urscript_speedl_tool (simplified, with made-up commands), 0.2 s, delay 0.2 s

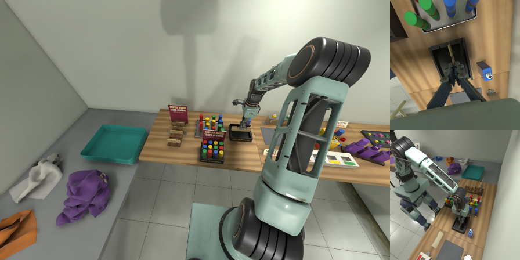R 295 605 548, 0 100 1, 11 -1 99, 2. Base. Camera 680, 0 76 65, 100 0 0

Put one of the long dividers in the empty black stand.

speedl(in_tool([-0.006, -0.001, 0.004, 0.00, 0.00, 0.00]), a=5)
rq_move(255)
set_base([0.000, 0.000, 0.00])
